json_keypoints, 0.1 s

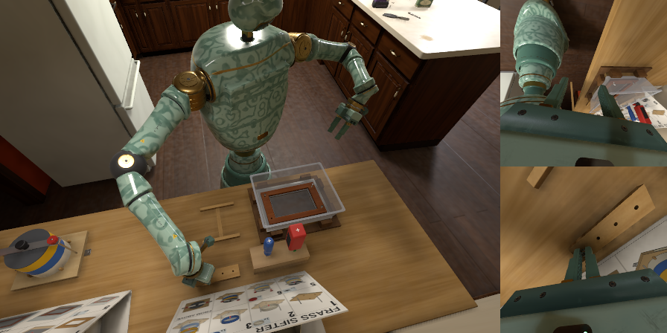R 459 -516 28, -1 0 -100, 81 58 -1, 8. L 341 249 136, -2 -55 -83, 87 -42 26, 57. Base. Camera 721 -485 854, -50 36 -78, 61 79 -2
{"right": {"points": [459.4, -515.5, 147.7, 447.3, -523.7, 27.8, 470.1, -507.4, 27.6]}, "left": {"points": [343.3, 315.1, 235.7, 374.4, 232.5, 145.7, 307.5, 265.0, 125.8]}, "base": [0.0, 0.0, 0.000]}

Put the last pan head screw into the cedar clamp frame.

{"right": {"points": [460.0, -515.7, 147.9, 450.7, -521.4, 28.0, 466.9, -509.8, 27.8]}, "left": {"points": [343.4, 315.4, 235.5, 374.5, 232.8, 145.6, 307.6, 265.2, 125.6]}, "base": [0.0, 0.1, 0.000]}
